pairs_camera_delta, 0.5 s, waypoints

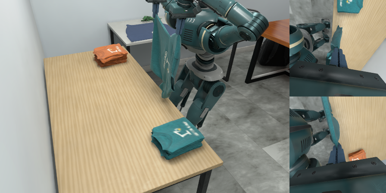R 60 -465 1305, -5 83 56, -96 13 -27, 3. L 155 -298 1042, -9 72 69, -96 13 -26, 2. Base. Camera 1619, 0 -82 -57

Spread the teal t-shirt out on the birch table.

R: position x=-59 y=+71 z=+26 rotation rx=-1.0 ry=-1.5 rz=+2.2 grip=-1 | L: position x=-59 y=+72 z=+32 rotation rx=-0.7 ry=-2.4 rz=+2.0 grip=-2 | base forward=+0 left=+0 turn_left=+0.0
